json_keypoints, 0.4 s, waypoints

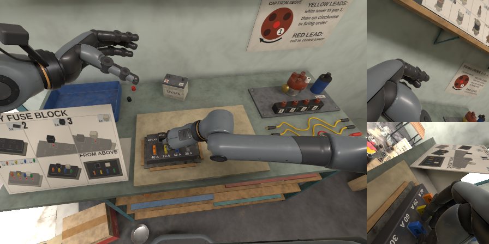R 450 8 98, 37 10 -92, -13 99 6, 20, tips 17 28 123, 25 65 125, 6 65 124, -13 40 64. L 462 94 452, 15 -90 -40, -99 -13 -9, 96, tips 17 13 122, 29 -106 123, 6 -107 125, -18 -107 121. Base. Head -2 53. Camera 124 -3 673, 60 -2 -80, -4 -100 0
{"right": {"points": [406.0, -4.1, 208.7, 452.6, -11.4, 96.6, 447.6, 27.8, 98.9], "thumb": [16.8, 28.5, 123.2], "index": [25.1, 64.6, 124.6], "middle": [5.6, 64.5, 124.3], "ring": [-13.1, 40.0, 63.7]}, "left": {"points": [443.1, 202.0, 500.7, 404.4, 86.5, 446.7, 518.9, 101.2, 457.5], "thumb": [16.9, 12.7, 122.0], "index": [29.1, -106.0, 123.5], "middle": [5.6, -106.9, 124.6], "ring": [-18.0, -107.0, 121.0]}, "base": [0.0, 0.0, 0.000], "head": [-0.036, 0.926]}

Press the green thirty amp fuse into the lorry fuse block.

{"right": {"points": [406.2, -65.0, 235.2, 452.5, -75.7, 123.2, 448.1, -36.0, 124.7], "thumb": [16.5, 28.8, 123.3], "index": [25.6, 64.7, 124.6], "middle": [5.6, 64.6, 124.3], "ring": [-13.1, 39.9, 66.4]}, "left": {"points": [442.9, 201.9, 500.7, 404.3, 86.4, 446.6, 518.8, 101.2, 457.6]}}
